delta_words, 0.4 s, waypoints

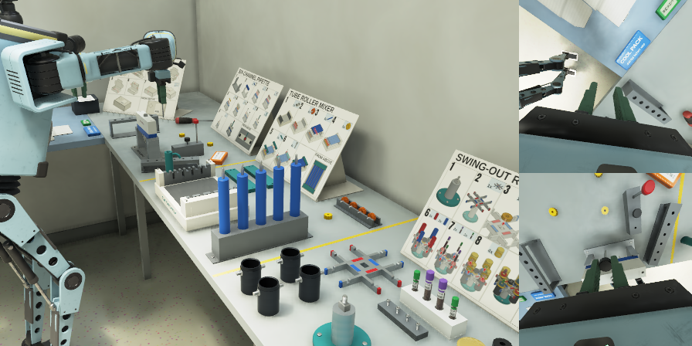R -379 497 1964, 1 100 -1, 46 -1 -89, 20. L -748 515 2108, -1 100 0, 65 1 76, 30. Base. Camera 1508, 0 38 93, 100 0 0

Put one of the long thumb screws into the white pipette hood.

R left 88 up 44 away 23 tipaway 0 close 20 L right 0 tipaway 0 B500500500
